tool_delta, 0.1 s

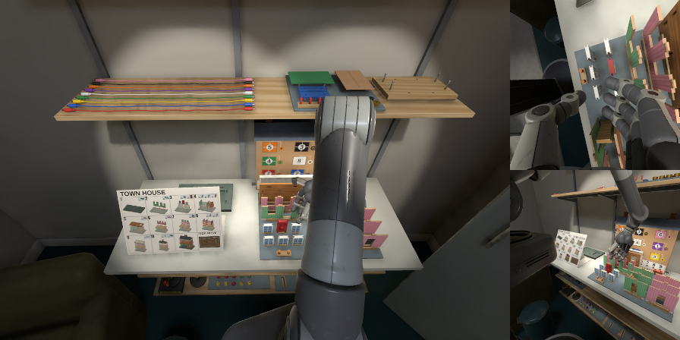R 187 815 573, -33 93 -17, 24 26 94, 30, tips 0 -28 176, 30 25 178, 0 25 178, -30 25 178. Base. Camera 1010, 0 70 72, 100 0 0

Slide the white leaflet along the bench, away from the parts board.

R513502505503502518501t500500500i500500500m500500500r500500500 B500500500
